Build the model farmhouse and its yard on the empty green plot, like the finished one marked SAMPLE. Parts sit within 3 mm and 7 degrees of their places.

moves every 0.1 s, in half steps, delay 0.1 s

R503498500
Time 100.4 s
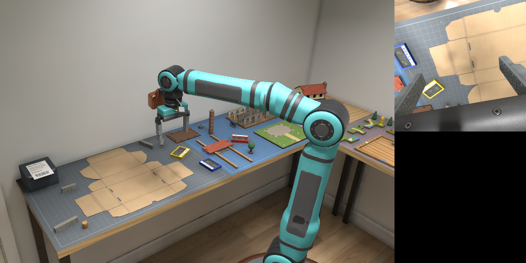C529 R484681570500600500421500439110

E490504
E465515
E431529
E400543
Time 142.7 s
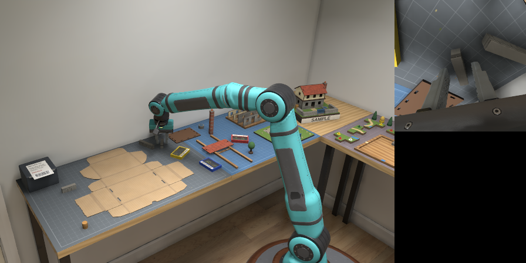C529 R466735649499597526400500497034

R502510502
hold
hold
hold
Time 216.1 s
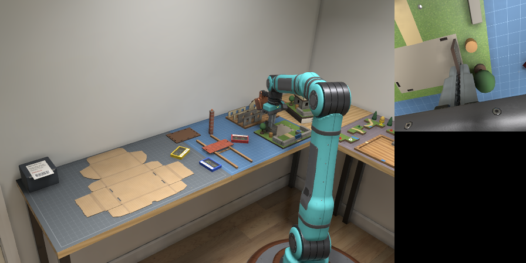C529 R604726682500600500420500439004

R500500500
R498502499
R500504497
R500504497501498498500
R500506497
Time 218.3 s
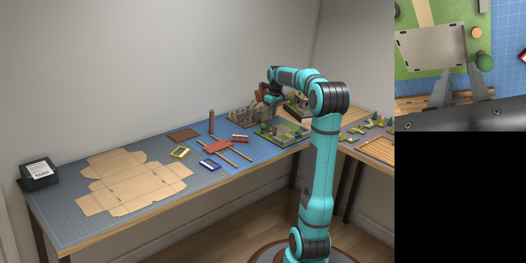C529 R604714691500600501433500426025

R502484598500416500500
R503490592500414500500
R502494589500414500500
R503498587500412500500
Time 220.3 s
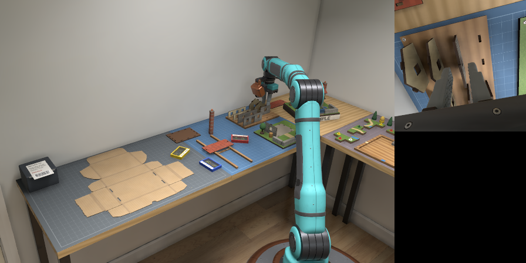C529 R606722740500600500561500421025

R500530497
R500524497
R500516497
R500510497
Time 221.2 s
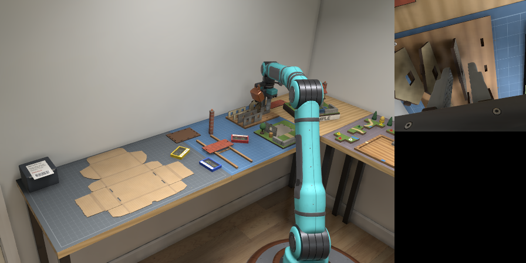C529 R606728740500600499561499421025

hold
hold
R500494497
R500478497
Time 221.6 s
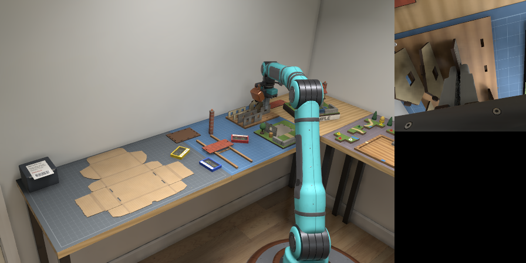C529 R606728741500600499561499421004

R502462491502504501500
R514452475502518501500
R527452455500536500500
R537462441500556500500
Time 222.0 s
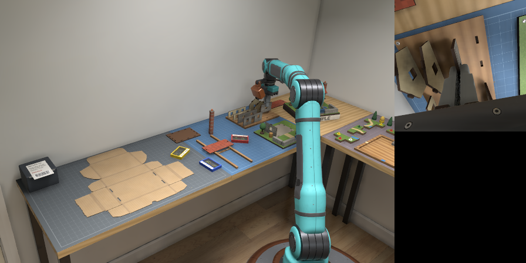C529 R608721737500600500553500415004

R542472432500570500500
R543484434500578500500
R541490436500582500500
R537494441500582500500
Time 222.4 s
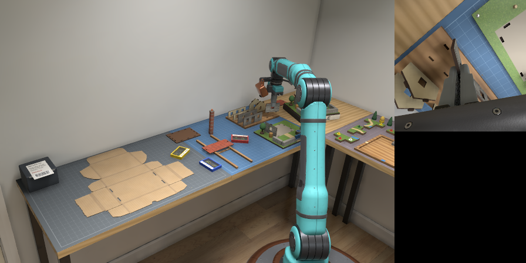C529 R615718726499600500511500401004

R537496444500582500500
R537496444500582500500
R536496440500582500500
R539498436499582498500
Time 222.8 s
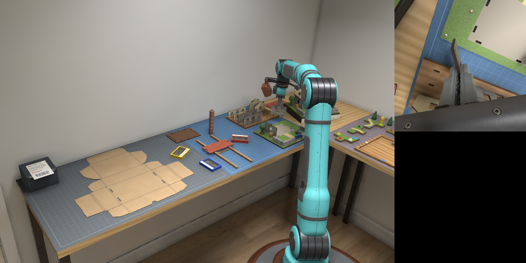C529 R621718717499600500462500407004

R542502433499580498500
R542514433500572500500
R539524439500560500500
R529536454500538500500
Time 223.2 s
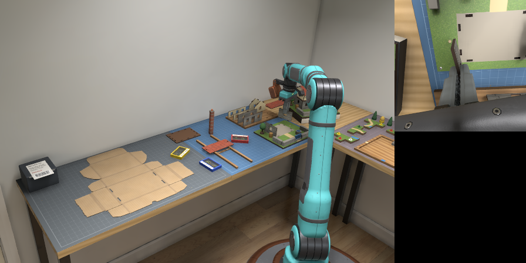C529 R629720706499600500426500433004

R516538474500520500500
R504530488
R501514496
hold
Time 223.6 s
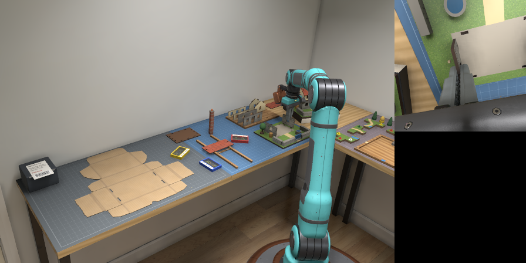C529 R631726703499600500420499440004

hold
R500498497
R500500497501498498500
R500502497
R500502497
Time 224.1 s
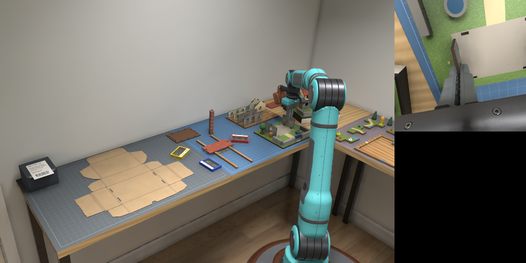C529 R631726703500600500421500439004

R500504497
R500506497
R500506497
R501506498
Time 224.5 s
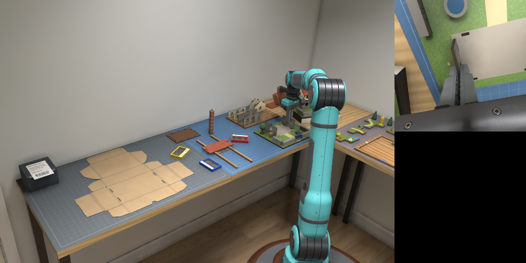C529 R631728703500600500421500439004

R501504498
hold
hold
R500502497500500500513
hold
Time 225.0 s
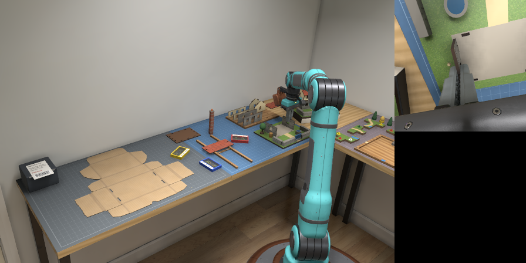C529 R631728703500600500421500439004

hold
R500496497
R500484497
R498466499
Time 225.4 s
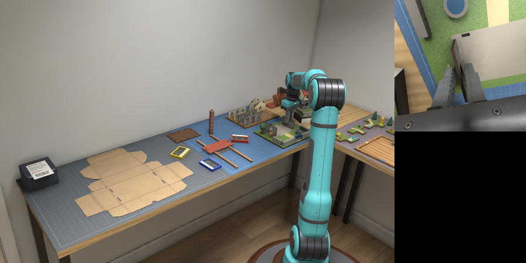C529 R631729703500600500421500439017

R493444499501504498508
R483426502501510498500
R458422508500526500500
R427432518500548500500
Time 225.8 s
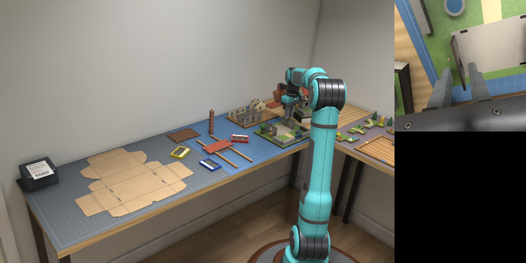C529 R629719703500600501419501442025

R407452524500568500500
R400470526500580500500
R407482523499584502500
R412490522499586502500
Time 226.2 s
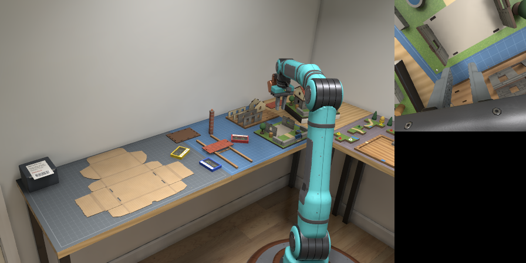C529 R614712707501600500402501478025

R416494521500586500500
R415498520500586500500
R414500521500586500500
R409500524500588502500
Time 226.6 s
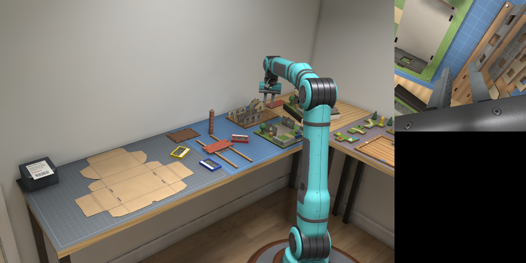C529 R599711712500600500404501529025

R402506524501584502500
R399518527501578502500
R412530522500560500500
R440540514500538500500
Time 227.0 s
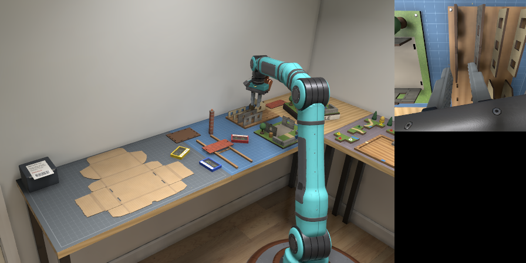C529 R582713716500600500430500571025

R469536504500518500500
R487522500
R496506499502502501500
hold
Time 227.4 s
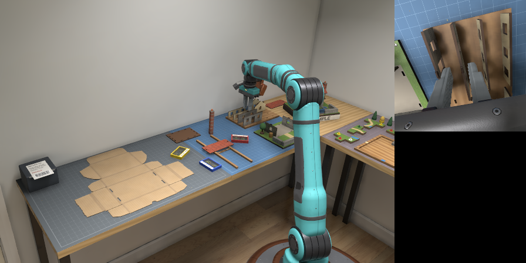C529 R576719718500600500439500579025

hold
R501504498
R501514498
R500524500
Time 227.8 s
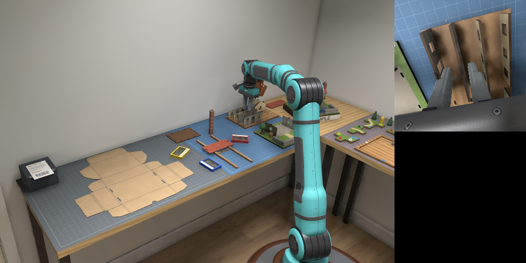C529 R576720718500600500439500579025

R498530499
R500530497
R500526497
R500516497
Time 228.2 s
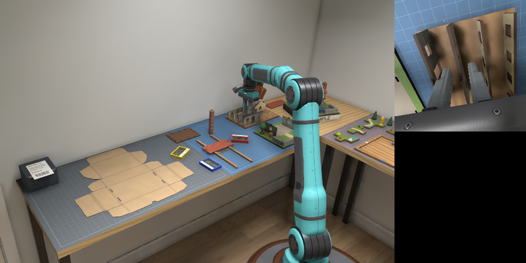C529 R576725718500600500439500579025

R500508497
R500502497
hold
hold
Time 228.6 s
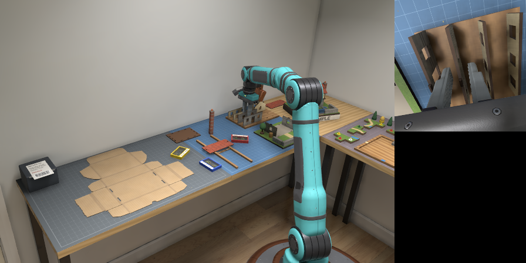C529 R576727718500600500439500579025

R500498497500502500476
hold
hold
hold
R500486497
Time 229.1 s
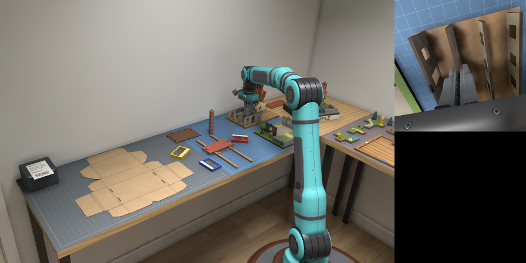C529 R576727718500600500440500580004

R500468497
R500438497
R500406497
R509392494
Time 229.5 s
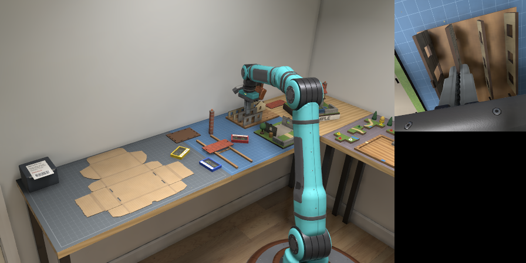C529 R576721718500600500440500580004

R524400485
R548432473
R575470457
R598510446
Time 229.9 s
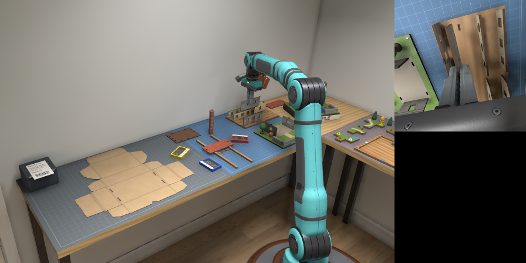C529 R581706716499600500440500580004

R613540440
R611562439
R602574441
R579576452
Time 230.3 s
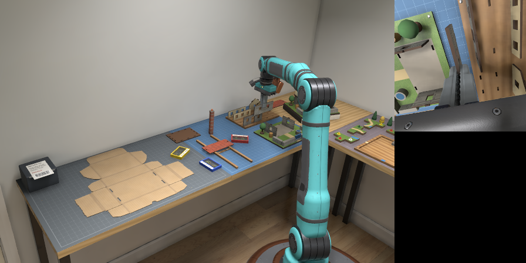C529 R600714706499600500440499580004

R550566467
R524548481
R507524490
hold
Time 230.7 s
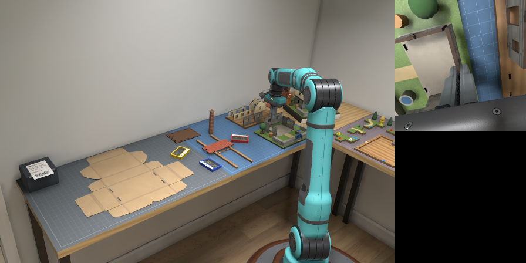C529 R609725701499600500440500580004

R500498497500498500500
hold
R500498497
hold
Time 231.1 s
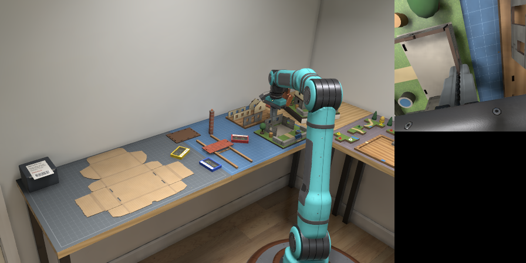C529 R609726700499600500439500579004

hold
R501498496
R502498494
R502500494
hold
R501500496
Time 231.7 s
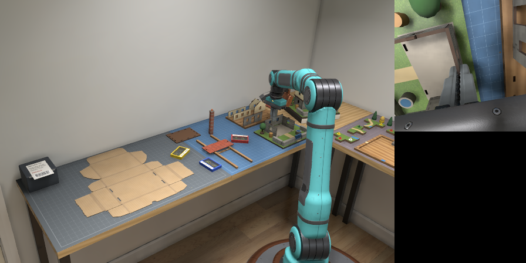C529 R609726700499600500439500579004

R500502497
R500502497
R500504497
R500506497
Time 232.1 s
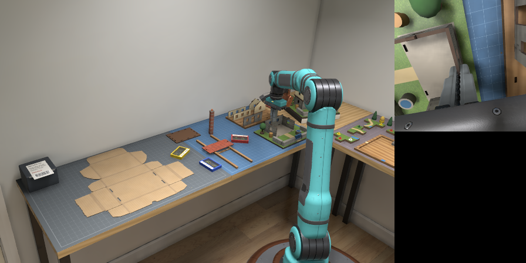C529 R609727700499600500439500579004

R500508497
hold
hold
hold
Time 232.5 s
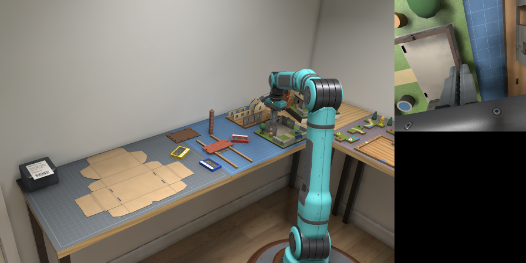C529 R609728700499600500439500579004

hold
hold
R500500497500502500513
hold
hold
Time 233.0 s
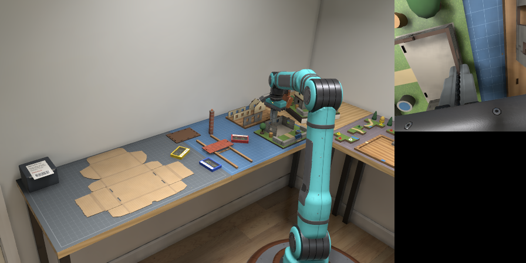C529 R609728700499600500440500580014

hold
R500494497
R500476497
R498454499500500500508
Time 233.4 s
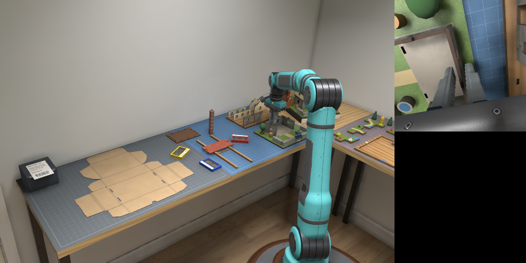C529 R609728700499600500440500580017

R490426503
R476412509
R442422524
R408446539500498500500
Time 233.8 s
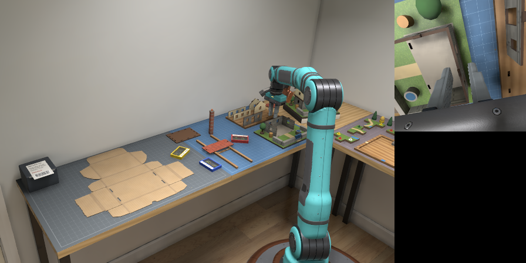C529 R607716701499600500440500580025

R386484549
R384512548
R413536534
R450542520
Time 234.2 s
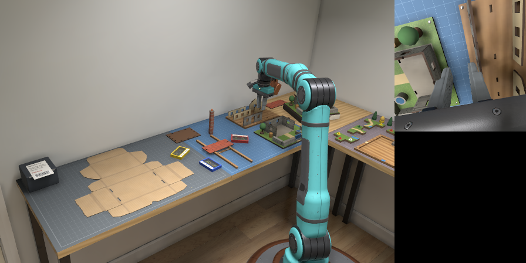C529 R588714709500600499439500579025

R481532505
hold
hold
R500498497501500498500
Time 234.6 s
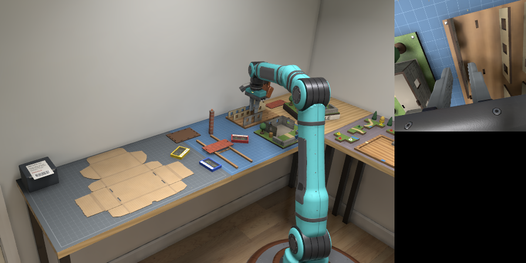C529 R584719711500600499439500579025

hold
hold
R500506497
R500514497
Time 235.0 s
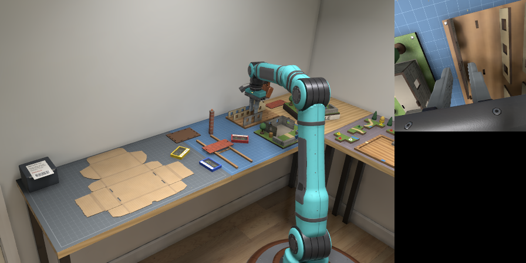C529 R584719711500600500439500579025

R500524497
R501528498
R501528498
R501526498
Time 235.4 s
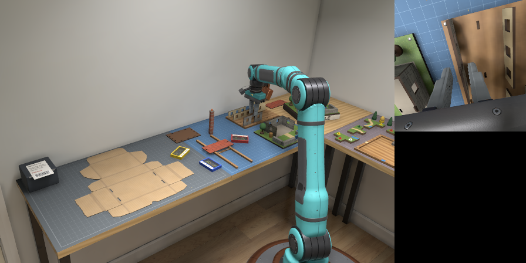C529 R584724711500600500439500579025

R500518497
R500510497
hold
hold
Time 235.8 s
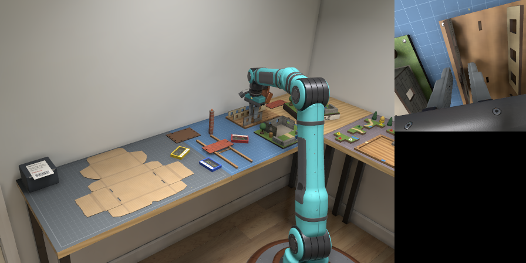C529 R584727711500600500439500579025

hold
R500496497502500501476
hold
hold
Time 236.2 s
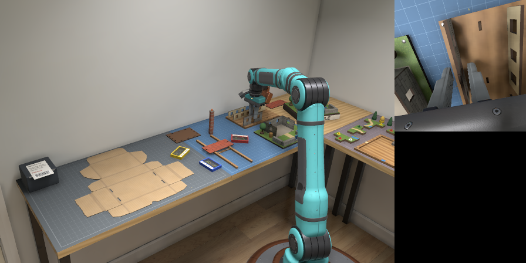C529 R584727711500600500439500579004

hold
R498494499
R500478497
R505454494
R527428478
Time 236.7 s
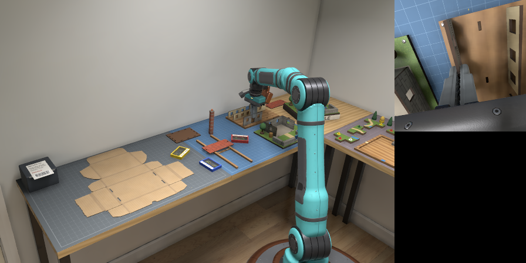C529 R584726711500600500439500579003

R552410459
R581412436
R601420421
R615438412
